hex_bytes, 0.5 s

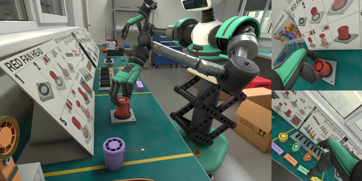R -12 83 981, 0 100 0, -95 0 -31, 96, tips 15 -12 123, 21 106 124, 4 106 125, -13 107 122, -28 104 102. L -41 260 502, 0 100 -1, 61 1 79, 46, tips 14 -13 124, 25 -75 126, 6 -73 125, -10 -43 55, -22 -42 50. Camera 340, 1 40 92, 100 -3 0

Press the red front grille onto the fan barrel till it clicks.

7FF8018008008008010008008008008008008008008008008008008008008008008017FE81F7FF7FE78F7B97D79C285D81E70583680473183B8008008007F97F27FF
